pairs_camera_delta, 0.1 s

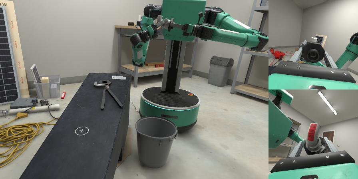R 195 -410 1090, 86 -50 -8, -13 -6 -99, 76. L 236 -400 1083, -95 -29 15, 24 -31 92, 75. Camera 874, 6 -94 -33

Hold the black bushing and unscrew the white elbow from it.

R: position x=-1 y=-1 z=+0 rotation rx=+0.8 ry=+0.0 rz=+1.5 | L: position x=+0 y=+0 z=+0 rotation rx=-0.1 ry=+0.0 rz=+0.1 grip=-10
